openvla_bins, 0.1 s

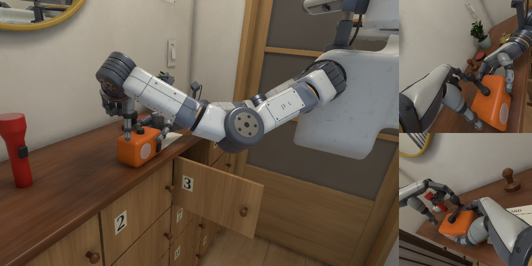R -153 5 709, -40 58 -71, -92 -20 35, 64, tips 15 6 124, 21 84 125, 4 85 125, -13 85 122, -28 84 109. L -203 -34 663, -17 76 63, 28 65 -71, 68, tips 18 28 116, 20 -76 124, 6 -34 78, -9 -31 73, -18 -30 83. Camera 1245, 8 -93 -37

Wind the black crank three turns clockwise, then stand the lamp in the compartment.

128 128 128 128 128 128 131 128 128 128 128 128 128 128 128 128 128 128 128 128 128 128 129 127 129 128 128 128 178 128 128 128 128 128 128 128 128 128 128 128 128 128 128 127
